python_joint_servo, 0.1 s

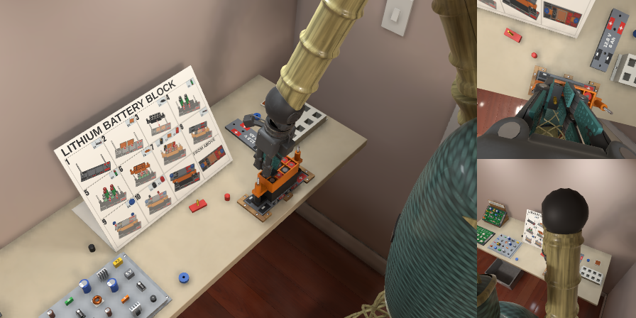R joints 156 -2 15 136 -42 -15 73, 538 -128 983, 16 -6 -98, -34 -94 1, 20. Torso joints 643. Camera 238 683 1964, 28 -60 -75, -91 -42 0
arm.servo_j([2.715, -0.040, 0.257, 2.373, -0.725, -0.263, 1.283])
arm.gripper.move(0.020)
torso.move(0.643)

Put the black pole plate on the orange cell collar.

arm.servo_j([2.705, -0.049, 0.253, 2.374, -0.725, -0.247, 1.285])
arm.gripper.move(0.009)
